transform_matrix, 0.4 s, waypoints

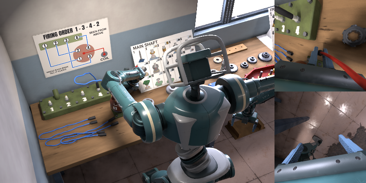R 138 -431 695, 0 0 -100, -70 -71 0, 110. L 573 170 806, 26 50 -83, -3 -85 -52, 16. Base. Camera -785 543 2211, 67 -24 -70, -37 -93 -3
right matrix: 0.714 -0.700 -0.002 0.138 -0.700 -0.714 0.000 -0.431 -0.001 0.001 -1.000 0.695; gripper: 0.110
left matrix: 0.965 -0.027 0.259 0.573 -0.158 -0.852 0.499 0.170 0.207 -0.522 -0.827 0.806; gripper: 0.016
base: 0.000 0.000 0.000

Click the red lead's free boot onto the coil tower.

right matrix: 0.714 -0.700 -0.002 0.137 -0.700 -0.714 0.000 -0.431 -0.002 0.001 -1.000 0.695
left matrix: 0.845 -0.377 0.378 0.555 -0.470 -0.862 0.189 0.170 0.255 -0.337 -0.906 0.924; gripper: 0.000
